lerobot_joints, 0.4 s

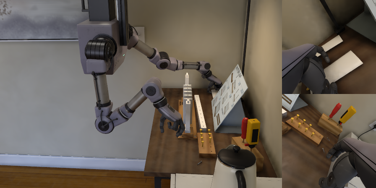R joints -3 2 138 -1 -106 -1, 369 -287 156, -13 -5 -99, 99 0 -13, 54, tips 15 12 124, 24 81 126, 5 81 125, -11 40 66, -27 38 59. L joints 38 30 39 40 -47 -26, 600 572 7, 1 0 -100, -100 -7 -1, 35, tips 16 -12 113, 24 -81 114, 5 -43 74, -11 -40 66, -27 -38 59. Torso joints 523. Base. Camera 500 -1547 853, -19 91 -37, 98 19 -3
{"right_j1.pos": -2.6, "right_j2.pos": 2.4, "right_j3.pos": 138.4, "right_j4.pos": -0.6, "right_j5.pos": -106.3, "right_j6.pos": -0.5, "right_grip.pos": 56, "right_thumb_x.pos": 15.3, "right_thumb_y.pos": 12.1, "right_thumb_z.pos": 124.0, "right_index_x.pos": 23.6, "right_index_y.pos": 81.1, "right_index_z.pos": 125.6, "right_middle_x.pos": 5.0, "right_middle_y.pos": 81.3, "right_middle_z.pos": 125.4, "right_ring_x.pos": -11.3, "right_ring_y.pos": 39.7, "right_ring_z.pos": 66.3, "right_little_x.pos": -27.0, "right_little_y.pos": 37.6, "right_little_z.pos": 59.0, "left_j1.pos": 38.0, "left_j2.pos": 30.2, "left_j3.pos": 39.2, "left_j4.pos": 39.5, "left_j5.pos": -47.4, "left_j6.pos": -26.3, "left_grip.pos": 37, "left_thumb_x.pos": 15.6, "left_thumb_y.pos": -12.2, "left_thumb_z.pos": 112.9, "left_index_x.pos": 23.9, "left_index_y.pos": -81.3, "left_index_z.pos": 114.3, "left_middle_x.pos": 5.0, "left_middle_y.pos": -43.5, "left_middle_z.pos": 73.9, "left_ring_x.pos": -11.3, "left_ring_y.pos": -39.9, "left_ring_z.pos": 65.7, "left_little_x.pos": -27.1, "left_little_y.pos": -37.7, "left_little_z.pos": 59.2, "t1.pos": 522.9, "forward.pos": 0.0, "left.pos": 0.0, "turn_left.pos": 0.0}

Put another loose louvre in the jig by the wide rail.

{"right_j1.pos": -2.7, "right_j2.pos": 2.7, "right_j3.pos": 138.5, "right_j4.pos": -0.4, "right_j5.pos": -106.3, "right_j6.pos": -0.3, "right_grip.pos": 56, "right_thumb_x.pos": 15.0, "right_thumb_y.pos": 11.8, "right_thumb_z.pos": 124.0, "right_index_x.pos": 23.9, "right_index_y.pos": 81.6, "right_index_z.pos": 125.6, "right_middle_x.pos": 5.0, "right_middle_y.pos": 81.8, "right_middle_z.pos": 125.3, "right_ring_x.pos": -11.4, "right_ring_y.pos": 39.7, "right_ring_z.pos": 65.5, "right_little_x.pos": -27.4, "right_little_y.pos": 37.8, "right_little_z.pos": 58.9, "left_j1.pos": 39.5, "left_j2.pos": 29.6, "left_j3.pos": 35.3, "left_j4.pos": 40.1, "left_j5.pos": -45.4, "left_j6.pos": -28.6, "left_grip.pos": 37, "left_thumb_x.pos": 15.7, "left_thumb_y.pos": -12.0, "left_thumb_z.pos": 113.7, "left_index_x.pos": 23.8, "left_index_y.pos": -81.4, "left_index_z.pos": 114.3, "left_middle_x.pos": 5.0, "left_middle_y.pos": -43.5, "left_middle_z.pos": 74.0, "left_ring_x.pos": -11.5, "left_ring_y.pos": -40.0, "left_ring_z.pos": 65.3, "left_little_x.pos": -27.5, "left_little_y.pos": -38.5, "left_little_z.pos": 58.6, "t1.pos": 522.8, "forward.pos": 0.0, "left.pos": 0.0, "turn_left.pos": 0.0}
